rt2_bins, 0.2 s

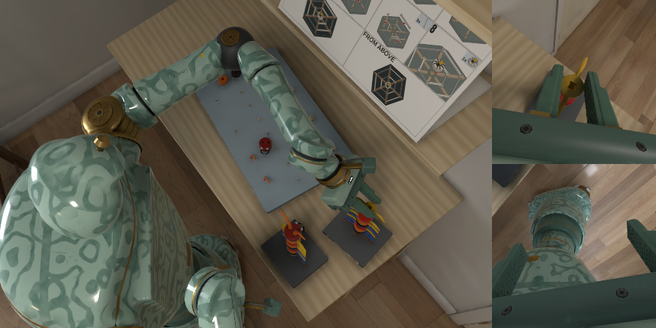R 282 -160 293, 0 0 -100, 0 -100 0, 110. L 595 19 256, 59 -40 -70, -56 -83 1, 25. Base. Camera 399 -243 1187, -6 40 -92, 99 -10 -11

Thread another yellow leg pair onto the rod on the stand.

0 128 128 128 128 128 128 0 128 128 115 128 128 128 221 128 128 128
